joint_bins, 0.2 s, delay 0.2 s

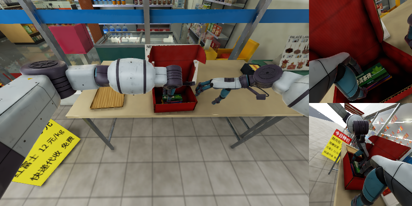R joints 88 77 -66 109 123 -44 -55, 657 -303 918, 13 28 -95, 39 87 31, 89, tips 22 3 154, 30 112 155, 5 113 155. L joints 112 22 -94 106 44 -86 92, 720 -88 864, -1 1 -100, -100 -8 1, 48, tips 21 -24 153, 30 -91 155, 6 -92 154. Torso joints 395. Base. Head 0 48. Camera 228 0 1344, 67 0 -74, 0 -100 0

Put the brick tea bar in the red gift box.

128 128 128 128 128 128 128 182 128 127 128 128 128 128 128 128 128 128 128 128 128 128 128 128 111 128 130 128 128 127 128 128 127 128 128 128 128 128 128 128
